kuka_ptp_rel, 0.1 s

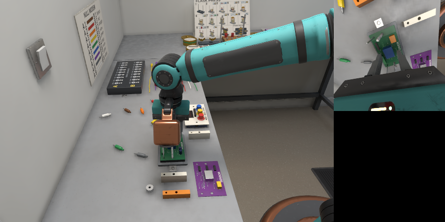R joints -1 0 110 0 71 -104, 637 7 870, 0 0 -100, -97 -25 0, 41. Base. Camera 422 576 1372, 31 -77 -56, -94 -35 -4

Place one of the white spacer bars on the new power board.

PTP_REL {A1 0.39, A2 -0.36, A3 0.09, A4 0.03, A5 0.38, A6 3.49}
GRIP(25.1)
